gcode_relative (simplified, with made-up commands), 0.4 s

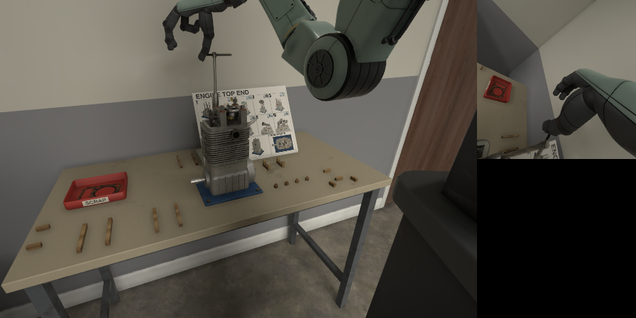R 521 419 1193, 30 32 -90, 1 94 34, 67, tips 22 14 149, 31 101 150, 8 101 150, -13 49 79. Base. Camera -214 221 1218, 89 7 -45, 8 -100 -1

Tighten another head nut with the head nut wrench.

G91 G1 X-17.7 Y7.4 Z13.2 A0.0 B0.0 C0.0 S69.5
M100 (thumb) -2.4 -1.4 -1.2
